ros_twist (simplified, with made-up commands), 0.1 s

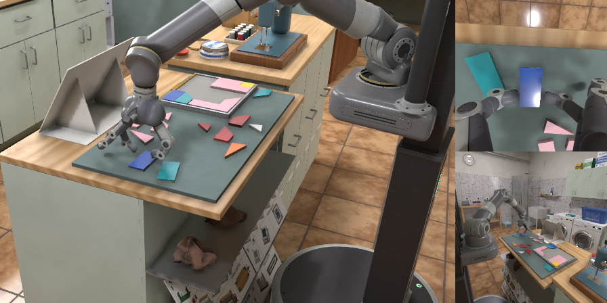R 568 459 42, 4 0 -100, 99 12 4, 43, tips 0 -34 158, 30 116 164, 0 32 160, -30 124 157. Base. Camera -215 1496 756, 40 -78 -48, -88 -48 5

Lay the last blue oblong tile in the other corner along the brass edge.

twist: {linear: {x: 0.001, y: 0.005, z: -0.044}, angular: {x: 0.00, y: 0.00, z: 0.00}}
gripper: {position: 0.043}
thumb: {thumb_x: 0.000, thumb_y: 0.000, thumb_z: 0.000}
index: {index_x: 0.000, index_y: 0.000, index_z: 0.000}
middle: {middle_x: 0.000, middle_y: 0.000, middle_z: 0.000}
ring: {ring_x: 0.000, ring_y: 0.000, ring_z: 0.000}
cmd_vel: {linear: {x: 0.000, y: 0.000}, angular: {z: 0.00}}
